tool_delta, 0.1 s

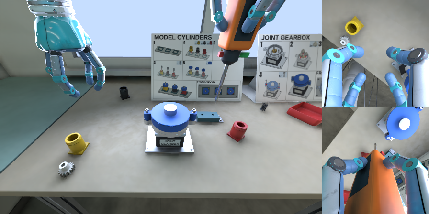R 123 2 231, 0 100 0, 1 0 100, 35, tips 0 -24 122, 23 0 122, 0 24 122, -25 0 122. L -178 119 255, -1 100 -1, 0 1 100, 48, tips 0 30 123, 31 0 123, 0 -31 123, -31 0 123. Base. Head 0 35. Camera 1160, 0 58 82, 100 0 0

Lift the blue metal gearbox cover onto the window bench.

R450490496500500500485t500527485i464500476m500464476r537500477 L452500505500500500499t500500500i500500500m500500500r500500500 B500500500 E501500
